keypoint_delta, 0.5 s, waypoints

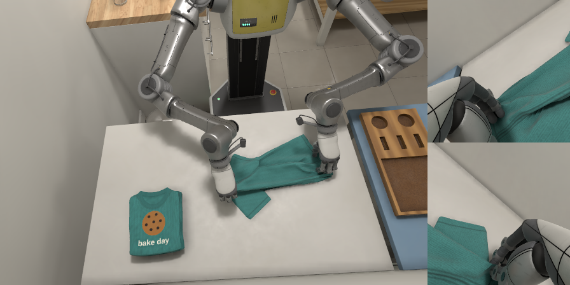R -15 896 247, 0 100 0, 17 0 -98, 0, tips 19 50 131, 25 61 135, 7 57 134, -11 54 132. L 320 919 360, 0 100 0, -21 0 98, 40, tips 14 -23 134, 24 -79 135, 6 -79 135, -11 -80 131. Base. Camera 938, -7 89 44, 100 8 0

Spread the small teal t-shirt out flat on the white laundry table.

R500500500t504534479i495475488m499490495r500501500 L500502500508500460491500539t504462487i499520495m500511497r500505500 B500500500
